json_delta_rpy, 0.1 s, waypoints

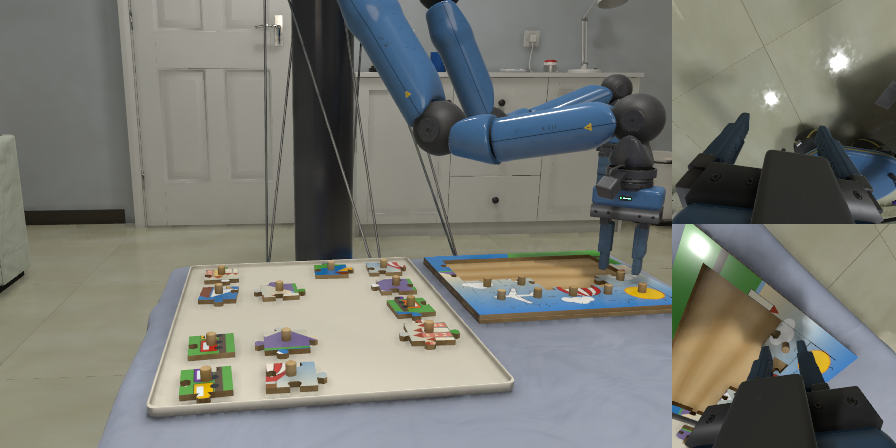R 597 -244 41, 0 0 -100, 100 -3 0, 36. L 473 428 72, 0 0 -100, 0 -100 0, 94. Base. Camera 698 -1242 322, -52 82 -24, 85 53 0

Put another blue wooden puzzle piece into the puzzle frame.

{"right": {"position": {"x": -107.9, "y": -68.1, "z": 15.0}, "rotation": {"roll": -0.2, "pitch": 0.0, "yaw": -5.4}, "grip": 0.66}, "left": {"position": {"x": 0.0, "y": -0.5, "z": 0.9}}, "base": {"forward": -0.4, "left": -0.2, "turn_left": 0.0}}
